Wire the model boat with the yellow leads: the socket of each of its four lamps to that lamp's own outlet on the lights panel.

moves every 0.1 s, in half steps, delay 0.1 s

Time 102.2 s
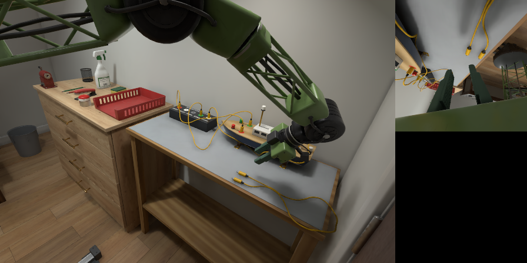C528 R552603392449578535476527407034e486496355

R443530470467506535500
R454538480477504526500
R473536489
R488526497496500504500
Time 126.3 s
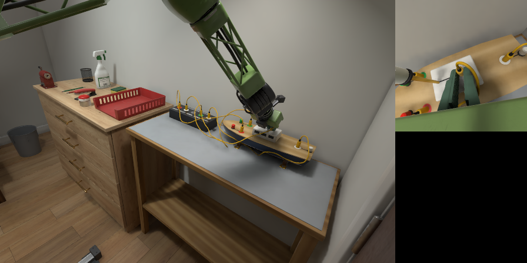C528 R586596440553570547568498426012e472474383

hold
R500518500
R500508500
R500502500
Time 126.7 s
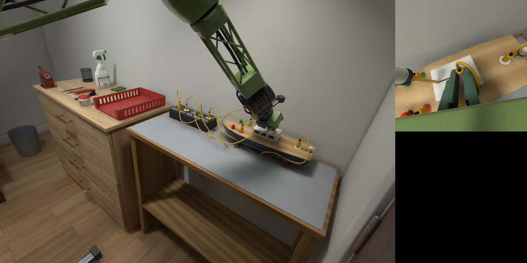C528 R586596440553570547568498426012e472474383

R500500500
R500498500
hold
hold
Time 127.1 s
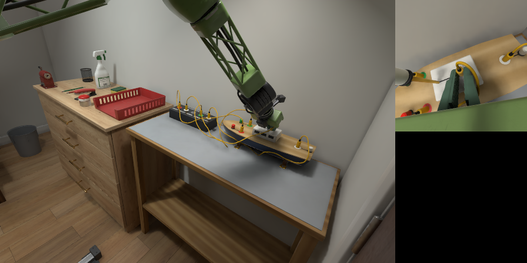C528 R586596440553571546568498426012e472473383

R500500500500500500513
hold
hold
hold
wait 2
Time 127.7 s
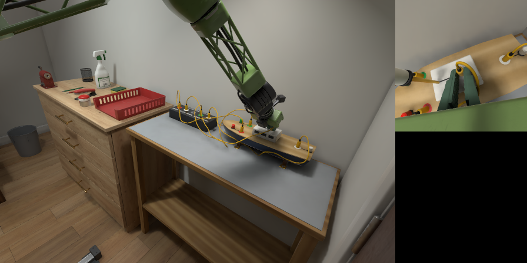C528 R586596440553571546568498426015e472473383

hold
hold
hold
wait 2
R495490493
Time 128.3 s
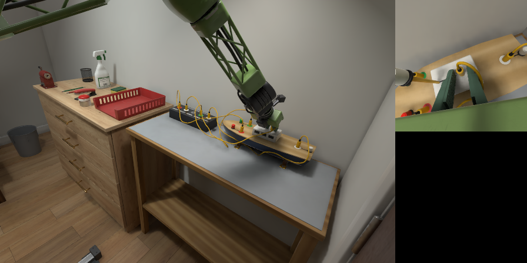C528 R586596440553571546568498426025e472473383

R485476487
R470460479
R454458476496498500513
R432460472484488499500
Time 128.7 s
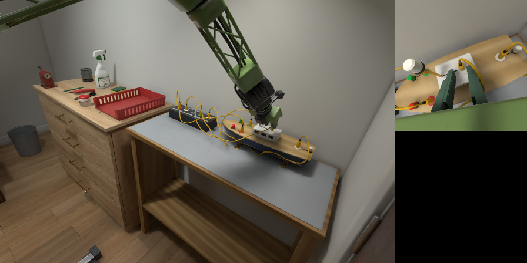C528 R580589436553572546568497427026e468463380

R410468471472478497526
R402478475462470496500
R400488477456464494500
R402496479457462492500
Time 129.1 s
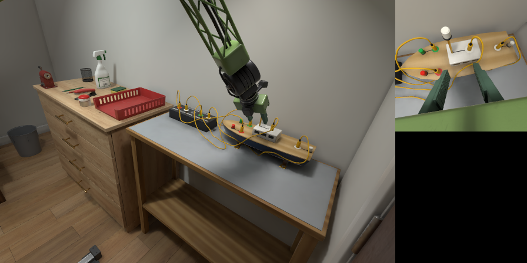C528 R564583431548579539579481441052e461450380

R406498479461464492500
R417498484470472497500
R431500485480480500500
R453500490488488501500
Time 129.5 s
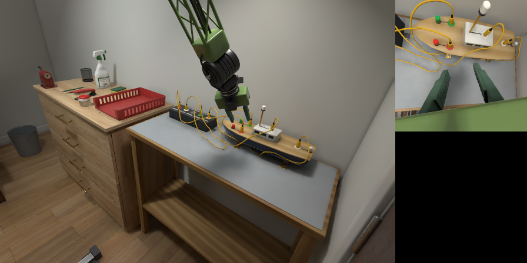C528 R546582428544585529588466468052e452438382

R471502493494494501500
hold
R494502499
hold
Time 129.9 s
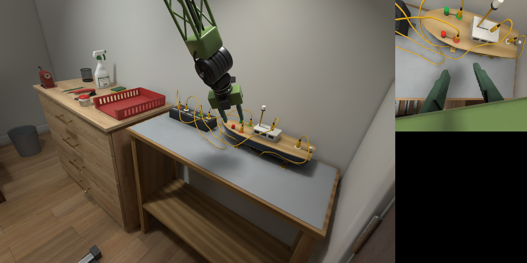C528 R540582426542586527590465473052e449435383

hold
hold
hold
hold
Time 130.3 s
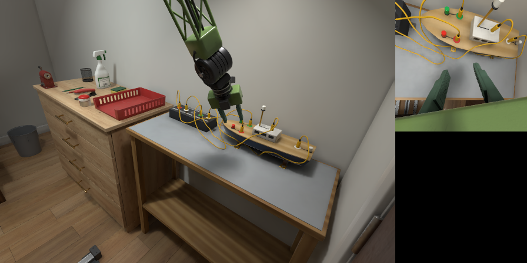C528 R540582426542587527590465473052e449435383

hold
hold
hold
hold
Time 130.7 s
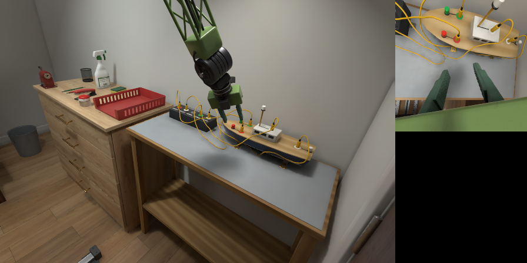C528 R540582426542587527590465473052e449435383

done
